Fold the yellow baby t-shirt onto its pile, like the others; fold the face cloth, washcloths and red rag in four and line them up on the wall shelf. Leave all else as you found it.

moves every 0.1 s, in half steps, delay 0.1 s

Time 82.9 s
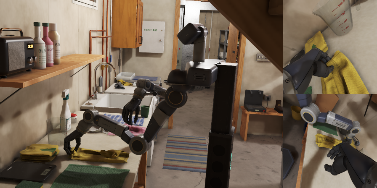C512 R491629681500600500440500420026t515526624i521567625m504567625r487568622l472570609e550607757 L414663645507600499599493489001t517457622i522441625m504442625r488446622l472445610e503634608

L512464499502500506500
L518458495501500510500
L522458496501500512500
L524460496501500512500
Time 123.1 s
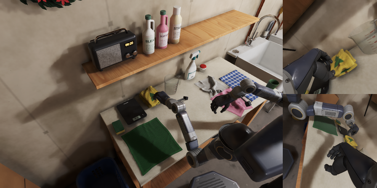C546 R616725422500600500400500498026t515526624i521567625m504567625r487568622l472570609e713703422 L523729457476588540546547425025t515473624i521433625m504433625r487433622l472431609e565737353

L487452491478500486500e443458554
L490460493481500488500
L491472495487500491500
L497484497
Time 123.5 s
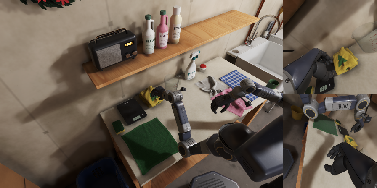C546 R616725422500600500400500498026t515526624i521567625m504567625r487568622l472570609e713703422 L520719455485596525549529418025t515473624i521433625m504433625r487433622l472431609e554729364

L500494497499500499500
hold
hold
hold
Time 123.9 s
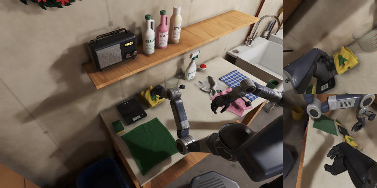C546 R616725422500600500400500498026t515526624i521567625m504567625r487568622l472570609e713703422 L520717455487597522550526417025t515473624i521433625m504433625r487433622l472431609e553727366

Lt515495500i501489501m500495502r500499500
Lt539476492i502465499m500476505r500488502l499495500
Lt549457477i504441486m500444498r497458499l495484499
Lt535443462i504442476m500432484r496442490l490465491
Lt503442455m501442474r496438474l490458482
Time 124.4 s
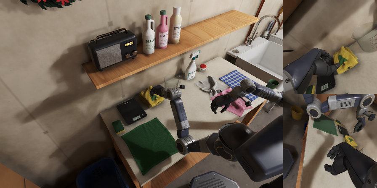C546 R616725422500600500400500498026t515526624i521567625m504567625r487568622l472570609e713703422 L520717455487597522550526417035t553453618i523399624m504407630r487417624l471425609e553727366

Lt493464470i502484487l494469483
Lt486483487i501492492m500487489l497480484
Lt492496499i501494493m500495494r500495494l499490490
L501500499t495498500r500497497
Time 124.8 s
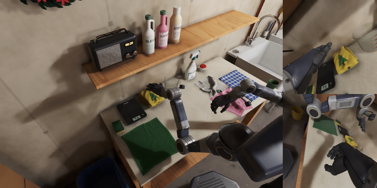C546 R616725422500600500400500498026t515526624i521567625m504567625r487568622l472570609e713703422 L520717455487597522550526417028t561398574i526361602m504349605r482356599l461383591e553727366

L500508506501500501500i500498498
L497520516504500504500
L494534527506500505500
L493544534509500505500r500501501
